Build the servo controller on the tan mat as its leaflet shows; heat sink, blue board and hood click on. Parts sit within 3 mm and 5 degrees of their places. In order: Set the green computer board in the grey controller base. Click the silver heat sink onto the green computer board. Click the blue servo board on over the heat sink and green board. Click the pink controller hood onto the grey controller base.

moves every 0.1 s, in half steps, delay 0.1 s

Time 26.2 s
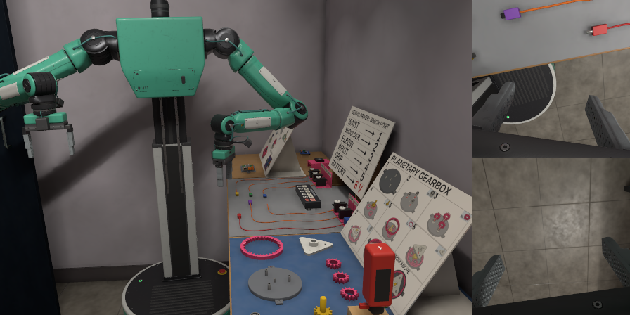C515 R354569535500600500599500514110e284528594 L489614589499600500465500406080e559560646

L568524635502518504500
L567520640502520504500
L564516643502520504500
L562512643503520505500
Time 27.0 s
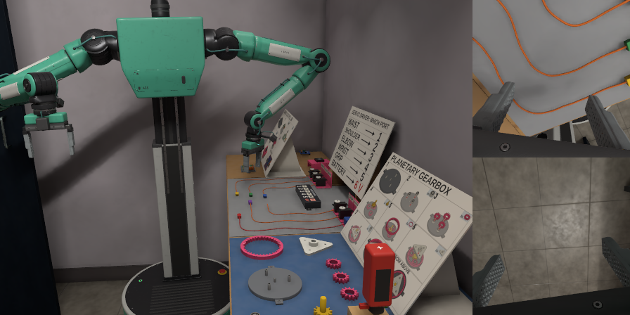C515 R355569535500600500599500514110e284528594 L516620651494600504439500421080e586508671

L547456642505520504500
L547442636505520504500
L546426625505520504500
L547412610503520503500
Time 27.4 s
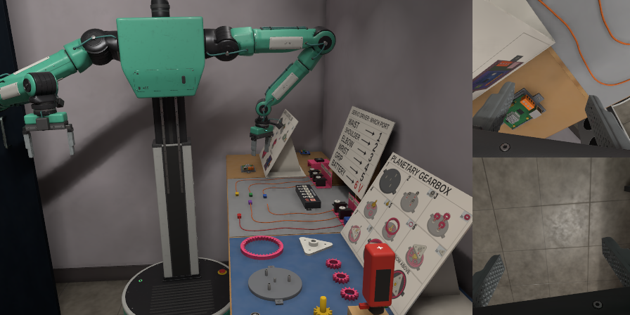C515 R355569535500600500599500514110e284528594 L526609683492599508427500431080e589486664

L550400597503520503500
L555394588505520504500
L562394576503518503500
L568396568504518501500
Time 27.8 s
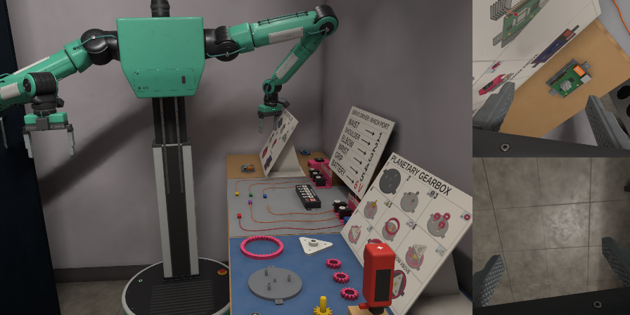C515 R355569535500600500599500514110e284528594 L538586704491599513418500443080e588469651

L575402563504518501500e481450444
L586408562503518503500e484466451
L595424564503518503500e489482466
L602440568503520503500e497500485
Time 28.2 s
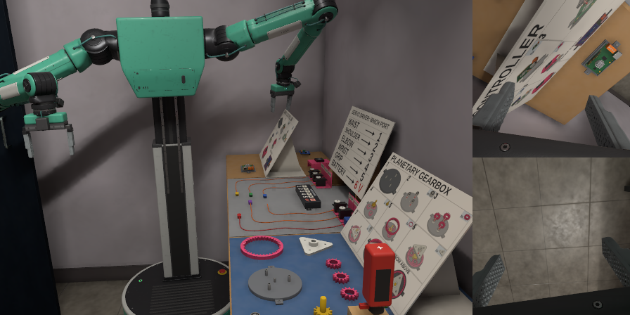C515 R355569535500600500599500514110e284528594 L555565718491598517411500454080e585457639

L607466574504520501500
L609494581503518500500
L601528585503518500500
L589556588504518501500
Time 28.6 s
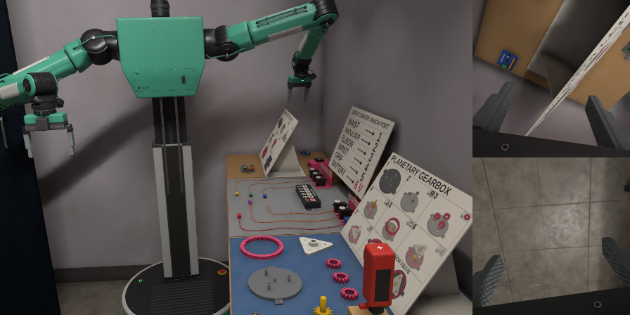C515 R355569535500600500599500514110e284528594 L578559735492598521406499467080e586461640

L573582585504518501500
L557598579504518498500
L540608574504518498500
L529614570504518498500
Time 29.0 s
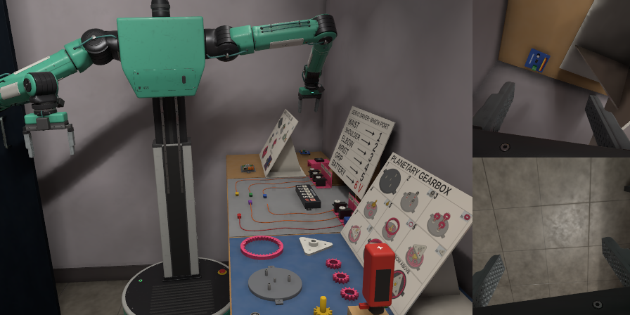C515 R355569535500600500599500514110e284528594 L593578754494597525402499480080e589476657

L517618565504516498500
L508622560504516498500
L501620555504518498500
L495614550503516497500
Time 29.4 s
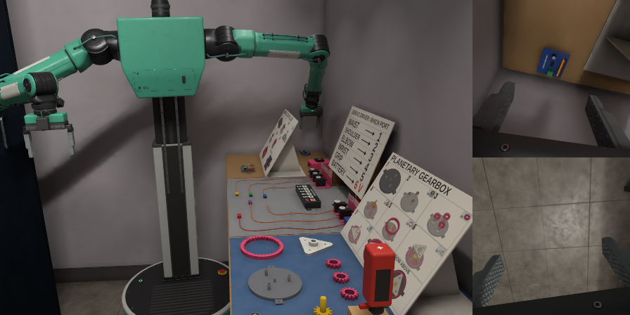C515 R355569535500600500599500514110e284528594 L597603768497596529400498493080e587495675

L490602544503514497500
L488590534503512497500
L488572521
L490554512
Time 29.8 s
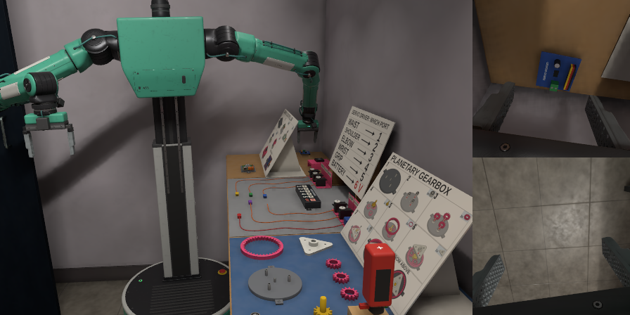C515 R355569535500600500599500514110e284528594 L596624777500595531400499503080e580512688

L493528505
L496510502
hold
hold
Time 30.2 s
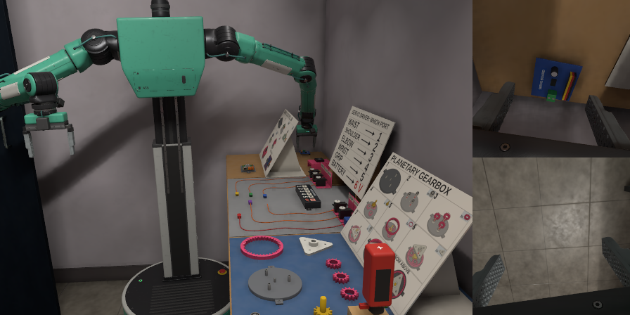C515 R355569535500600500599500514110e284528594 L595629778501595531400500503080e577517692

hold
hold
L498500499
L496500499
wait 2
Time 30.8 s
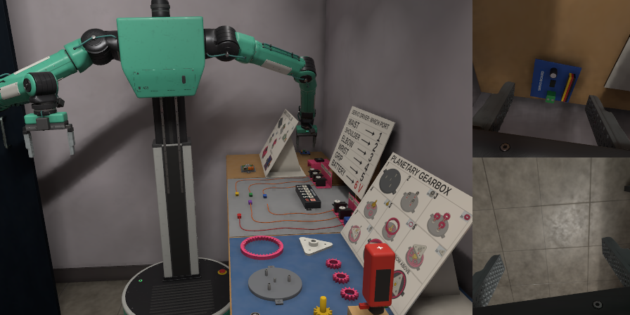C515 R355569535500600500599500514110e284528594 L595629777501595530400500503080e577517691

hold
L497524510500502500500
L498546519503504500486
L496542515
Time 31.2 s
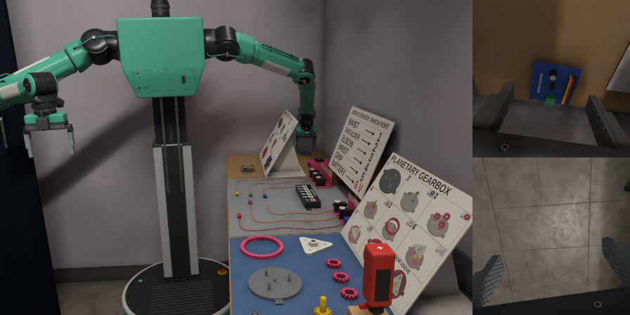C515 R355569535500600500599500514110e284528594 L594633779501595531400500504080e576519693

L498524506
L499512502
L500506500
hold
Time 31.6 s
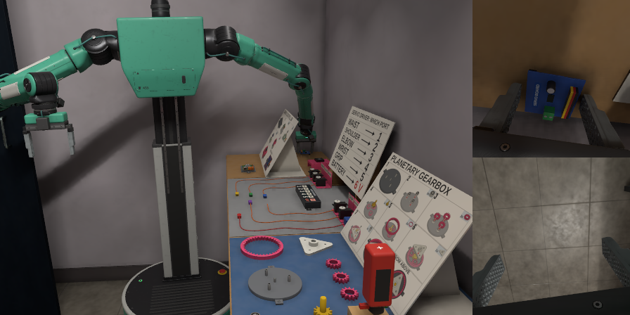C515 R355569535500600500599500514110e284528594 L594638780501595532400500505066e572525695

hold
L499498502498500499460
L499498502498500499460
L499500502500500500460
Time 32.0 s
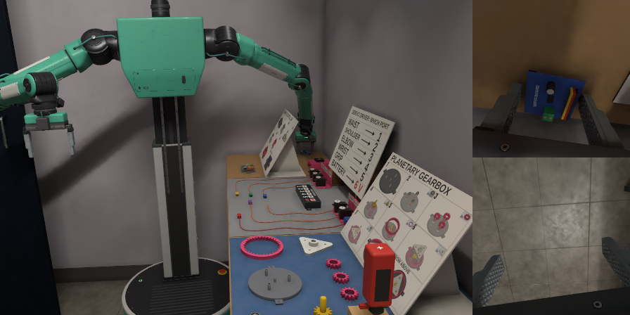C515 R355569535500600500599500514110e284528594 L594638780502595531400500505056e572525696

L497500500500500500490
L497500500500500500490
L499500502500500500490
hold
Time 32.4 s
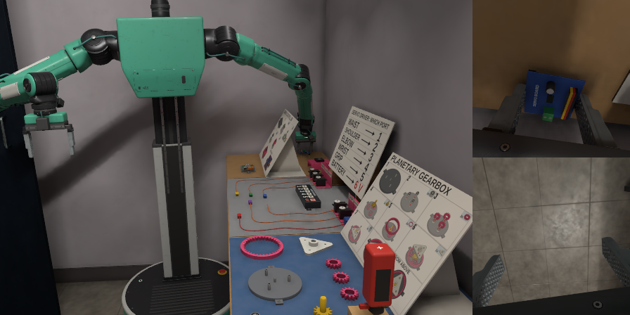C515 R355569535500600500599500514110e284528594 L594638780502595531400500505055e572525696

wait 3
L502474494
L506446487
L508418478
L505400468
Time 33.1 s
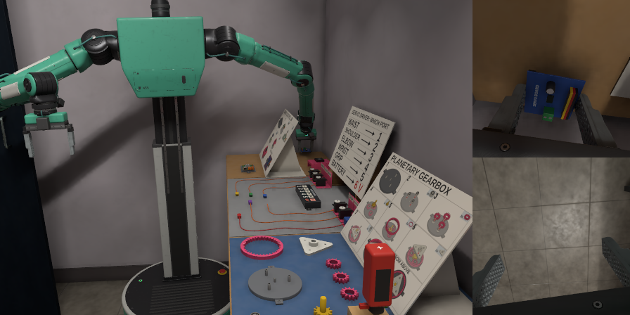C515 R355569535500600500599500514110e284528594 L595633778502595531400501505055e575520693

L505388463499498502500
L502382460
L497382459
L491382457500498503500
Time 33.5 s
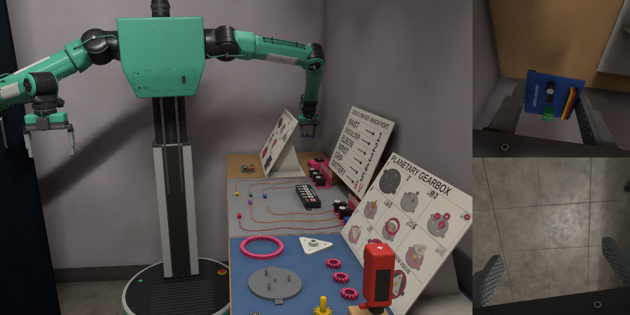C515 R355569535500600500599500514110e284528594 L596609771502595531400501504055e585501680

L483384455
L473388454
L460390454500498500500
L447396454
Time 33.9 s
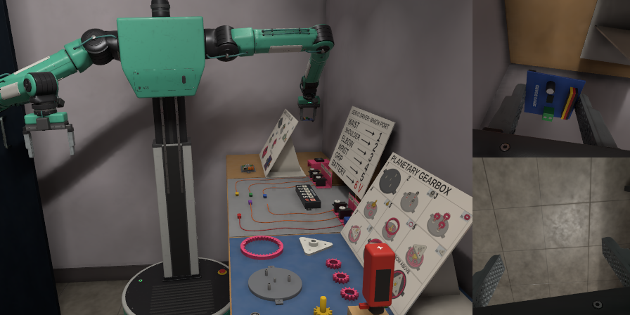C515 R355569535500600500599500514110e284528594 L594584760501595532400500503055e589483664

L427410456499498502500
L410428458499498502500
L395452458
L385478461499498502500
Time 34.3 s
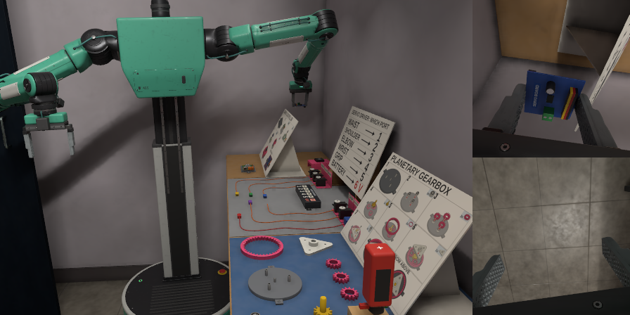C515 R355569535500600500599500514110e284528594 L579564750501595532400500502055e589471650

L385508461
L389532459499496502500
L398554458
L406570457
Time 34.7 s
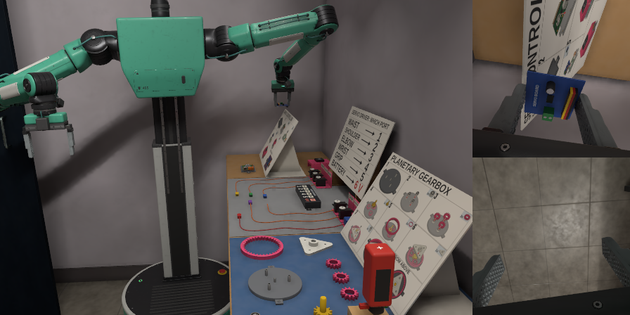C515 R355569535500600500599500514110e284528594 L555565740500595531400500500055e588469648

L418580459
L425588459500498500500
L429596460
L432598463500498500500
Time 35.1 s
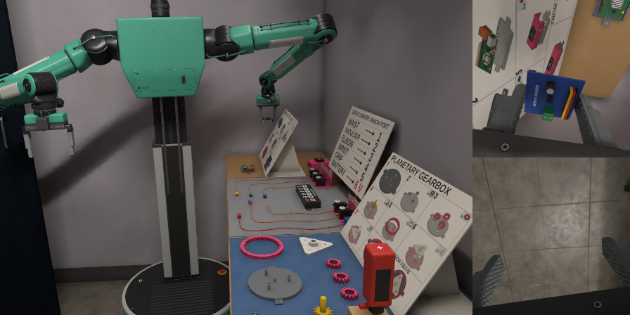C515 R355569535500600500599500514110e284528594 L536582730500595531400500499055e590478658

L440600466
L444602467499498502500
L446600469
L451594471
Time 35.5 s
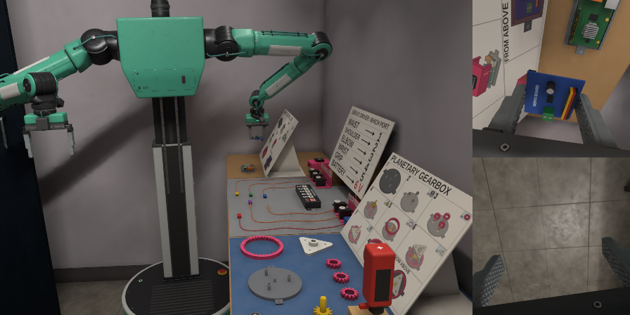C515 R355569535500600500599500514110e284528594 L522605721499595531400500498055e588495672

L458588476
L465578482
L476560485
L484542492
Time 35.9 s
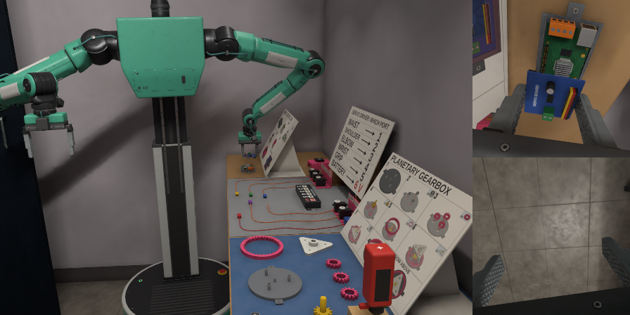C515 R355569535500600500599500514110e284528594 L513625716499595531400500498055e582513681

L491522498
L497506500
hold
hold
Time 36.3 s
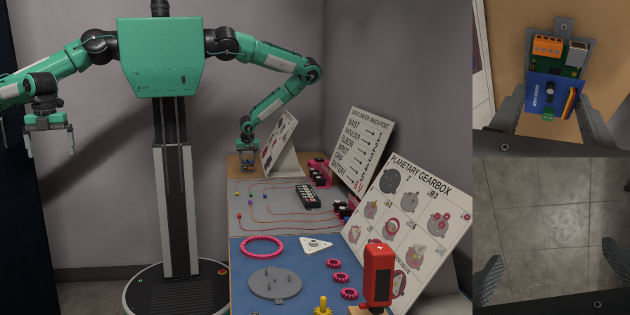C515 R355569535500600500599500514110e284528594 L511631714499595531400500498055e580518683

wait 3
L500498503
hold
L500500503
hold
hold
L500502503
L500506503501500498500
L500510503
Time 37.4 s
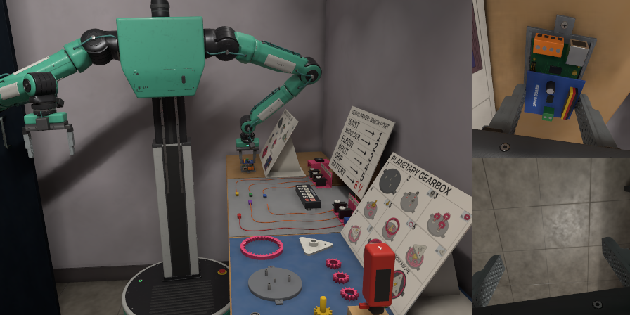C515 R355569535500600500599500514110e284528594 L511631714499595531400500498055e580518683

L500510503501500498500
L500510503
L500510503
L499510502
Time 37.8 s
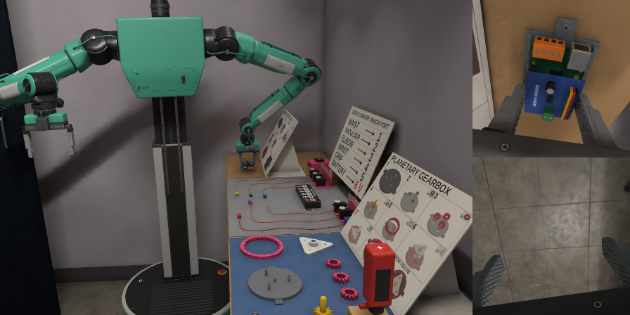C515 R355569535500600500599500514110e284528594 L511633715500595532400501498055e579520683

L500512503
L500514503
L500518503
L500522503
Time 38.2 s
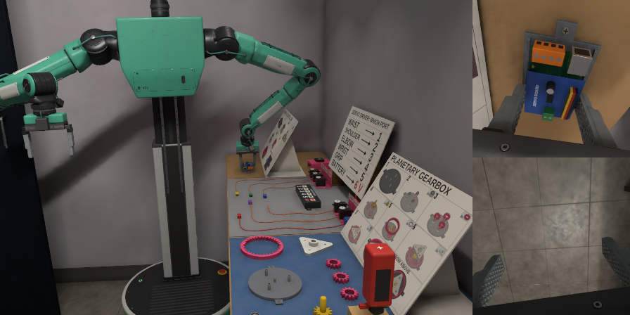C515 R354570535500600500599500514110e284528594 L511635715500595532400501498055e579521684

L500500503
hold
hold
hold
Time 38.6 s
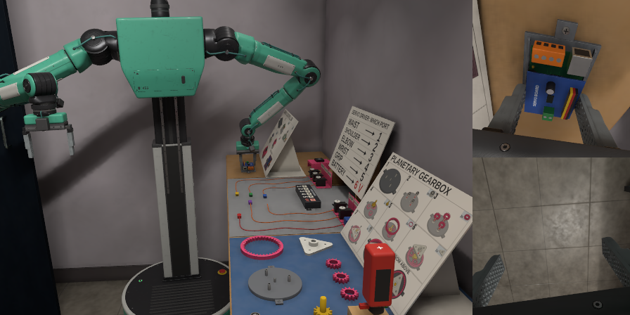C515 R355570535500600500599500514110e284528594 L511635715500595532400501498055e579520684

hold
hold
L500498503
L500496503
hold
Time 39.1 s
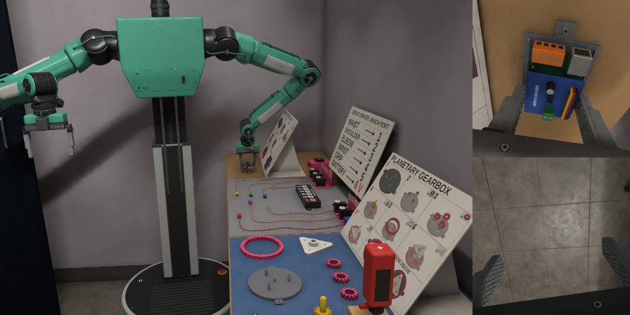C515 R355569535500600500599500514110e284528594 L511635715500595532400501498055e579520684

hold
L500498503
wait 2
L500502503
L500504503501500498511
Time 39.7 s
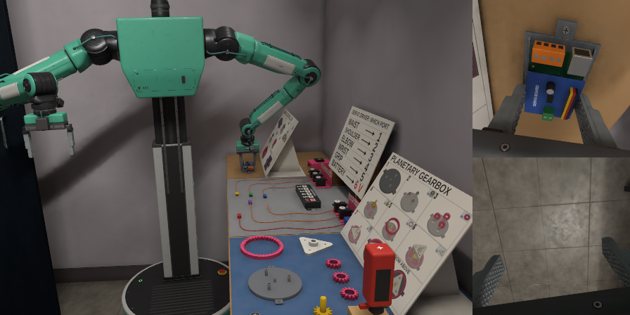C515 R355569535500600500599500514110e284528594 L511634715500595532400501498055e579520683

hold
L499502502
hold
L499498502
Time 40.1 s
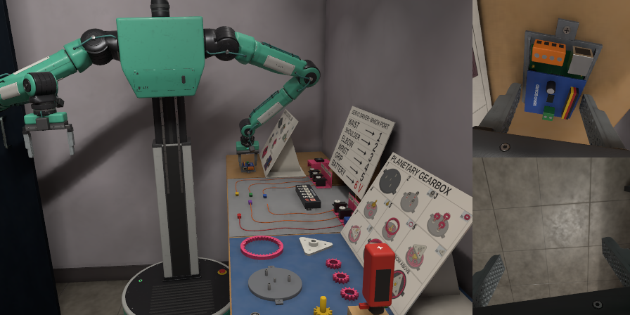C515 R355569535500600500599500514110e284528594 L511635715501594533400501498066e579521684

L500482500
L502462501
L510438503497500500500
L520420504494498501497
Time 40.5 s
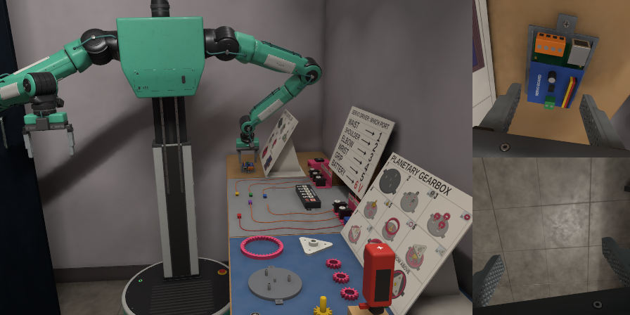C515 R355569535500600500599500514110e284528594 L512629715500595532400501498066e580518683

L530410504493498499500
L539404503490498500500
L547398502489498501500
L554394503487498500500
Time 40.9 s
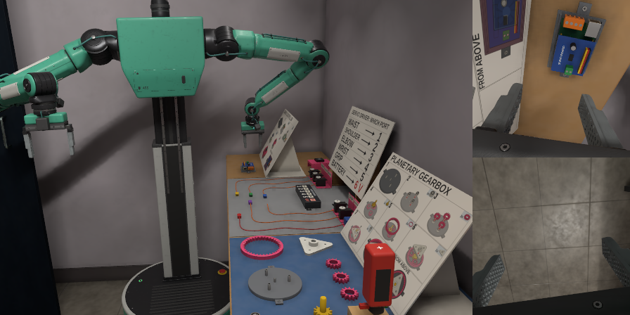C515 R355569535500600500599500514110e284528594 L519608715500596526400501496063e586500676

L561394501487496500500
L565398499487496500500
L572404500486498499500
L581408499486498499500
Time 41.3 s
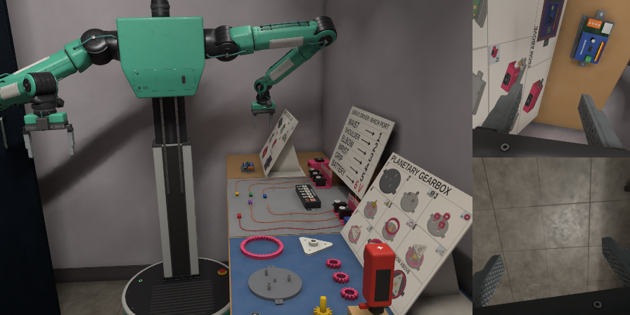C515 R355569535500600500599500514110e284528594 L533585715500599517400501494063e590478658

L589416498487496500500
L596424496487496500500
L607438495486498499500
L613454494487498497500
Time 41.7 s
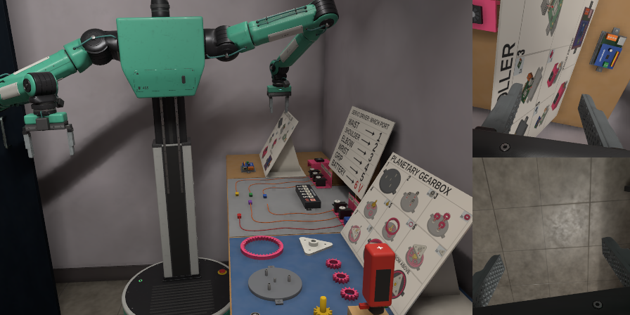C515 R355569535500600500599500514110e284528594 L554567714500600507400500491063e586462641

L617482492491498498500
L618508491493498499500
L608540490e506514502
L597568491
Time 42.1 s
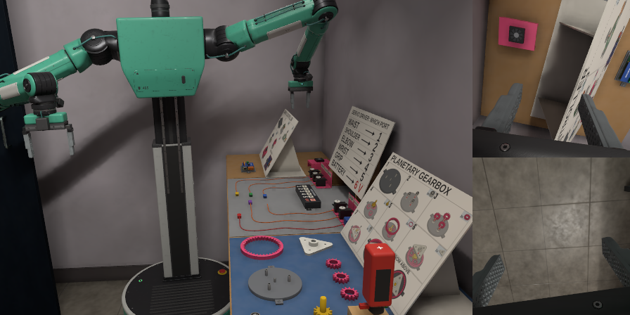C515 R355569535500600500599500514110e284528594 L579565712500600501401500490063e584456636

L578592496
L559606497
L538614500
L523618500
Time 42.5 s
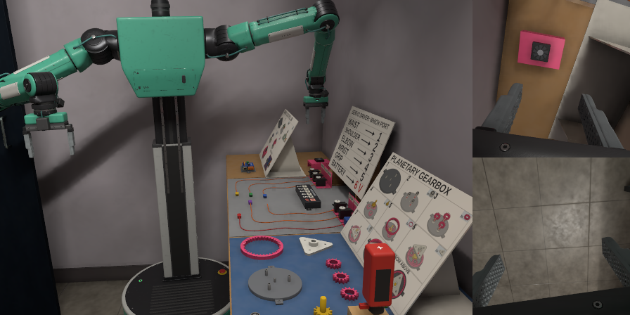C515 R355569535500600500599500514110e284527594 L596586711499600500401499490063e587465643

L514618501
L509612502
L509598502
L510586500
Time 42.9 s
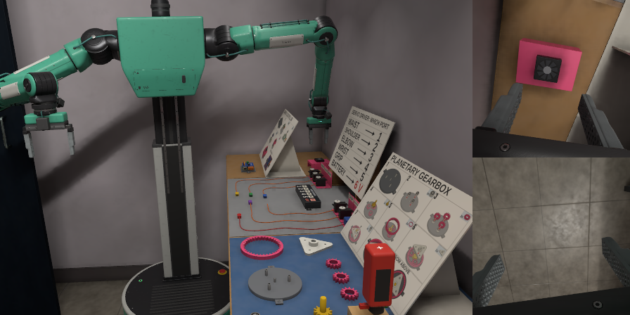C515 R355569535500600500599500514110e284527594 L599611711500600500401500490063e590478657

L510566500
L507546501
L503522500
hold
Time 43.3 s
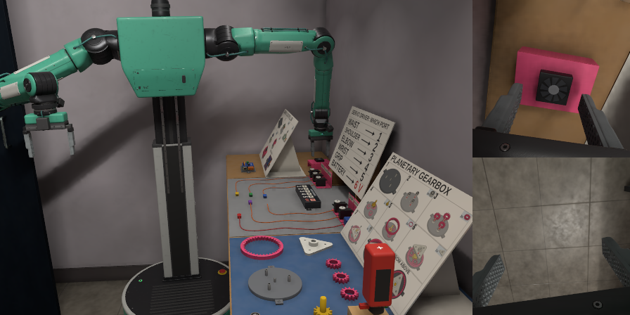C515 R355569535500600500599500514110e284527594 L602625711500600501401500490063e589488666

hold
hold
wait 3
L496498502
hold
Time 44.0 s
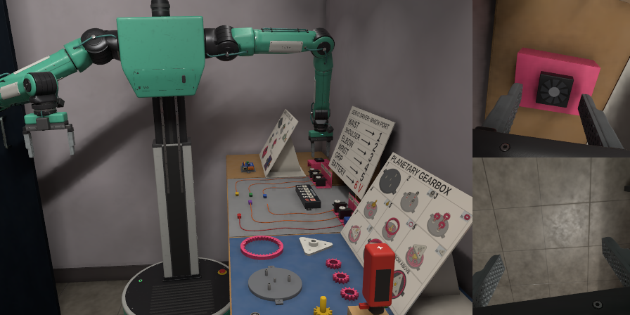C515 R355569535500600500599500514110e284527594 L602625711500600501401500490063e589489667

hold
hold
L496512502
L493526502498500499486
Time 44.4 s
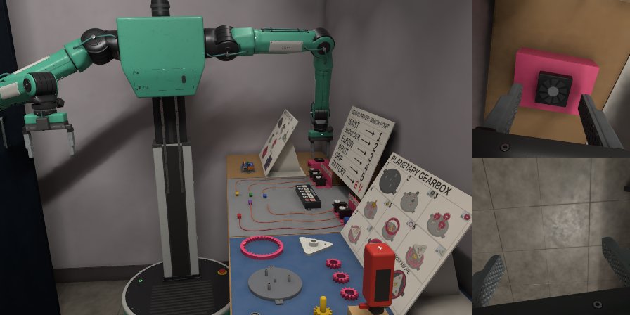C515 R355569535500600500599500514110e284527594 L601625711500600501401500490063e589489667

L493526502
L499516502
L500508500
L497504500
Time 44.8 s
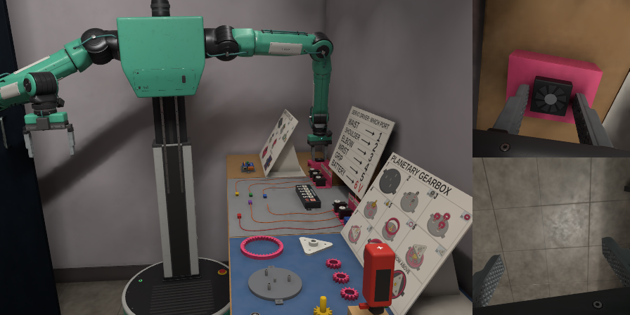C515 R355569535500600500599500514110e284527594 L601630711501600500401501490049e588492670

hold
hold
hold
L499498502499500502460
L499498502500500500460
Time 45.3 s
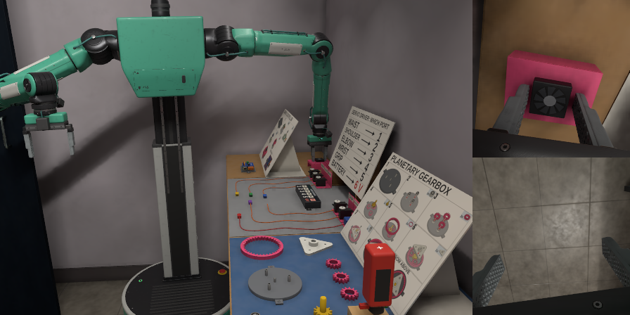C515 R355569535500600500599500514110e284527594 L600631711501600500401501490049e588493670

L499498502500500500460
hold
hold
hold
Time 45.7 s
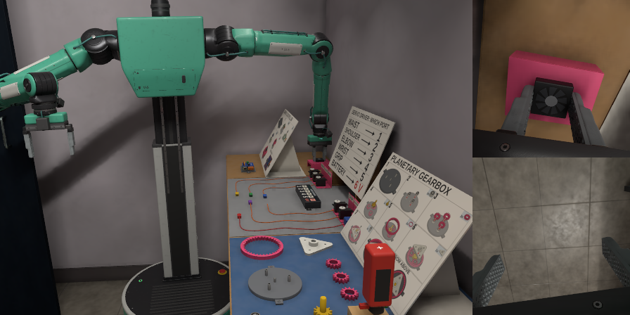C515 R355569535500600500599500514110e284527594 L600631711500600500400500490039e588493670

L497476500
L496452502
L492428501
L487412500
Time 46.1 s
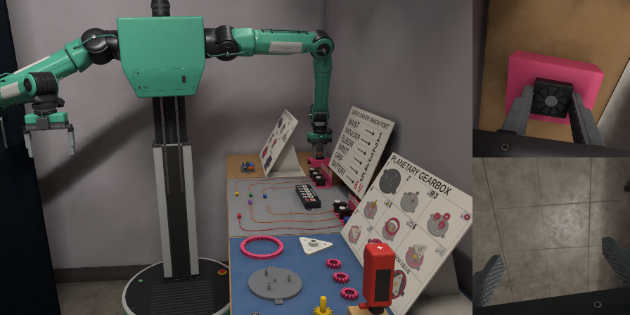C515 R355569535500600500599500514110e284527594 L600626711500600500401500490039e589489667

L486402499
L483400502
L483398502
L485396503
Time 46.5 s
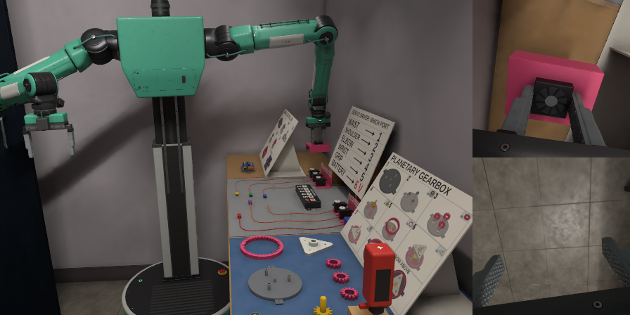C515 R355569535500600500599500514110e284527594 L598605710500600500401500490039e590476655

L486396504
L483398505
L479398506
L472398509
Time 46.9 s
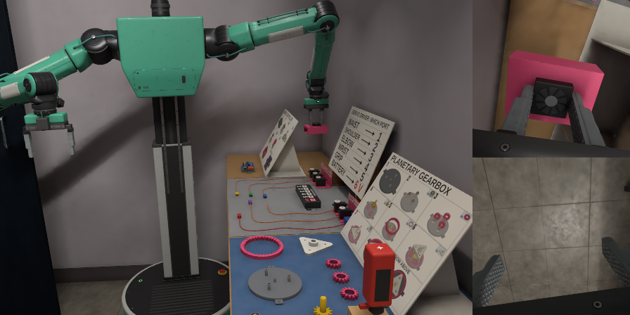C515 R355569535500600500599500514110e284527594 L595582711500600500401500490039e587464643

L461406510
L449412512500498500500e485476462
L433424513500480500500
L420440510499458502500e489474486
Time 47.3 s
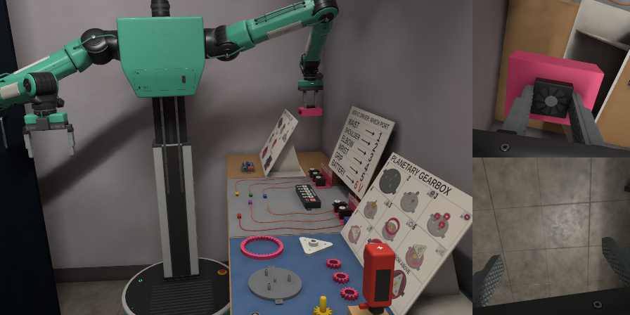C515 R355569535500600500599500514110e284528594 L587561712501600500401501489039e584457633

L408460508499444502500e491470505
L400482509500438500500
L398508508500436500500
L401528505499434502500
